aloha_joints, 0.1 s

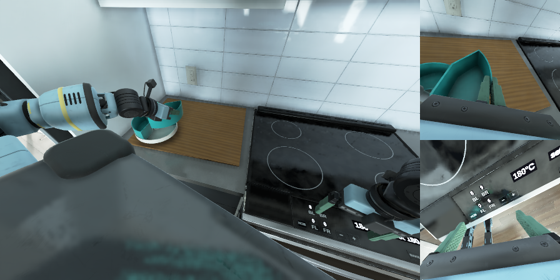R joints 70 45 -60 120 76 -107 68, 380 -206 1015, 0 0 -100, 0 -100 0, 110. L joints 91 96 -91 124 51 -34 -135, 458 451 1087, 81 -8 -58, -8 -100 3, 5. Torso joints 510. Base. Head 32 45. Camera 92 43 1438, 60 37 -71, 53 -85 0
[1.587, 1.669, -1.583, 2.162, 0.898, -0.601, -2.355, 0.04, 1.222, 0.788, -1.047, 2.097, 1.325, -1.863, 1.179, 1.00, 0.510, 0.000, 0.000, 0.000, 0.557, 0.785]

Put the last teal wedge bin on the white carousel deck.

[1.606, 1.773, -1.672, 2.223, 0.950, -0.511, -2.471, 0.00, 1.217, 0.785, -1.052, 2.089, 1.321, -1.859, 1.174, 1.00, 0.511, 0.000, 0.000, 0.000, 0.556, 0.784]
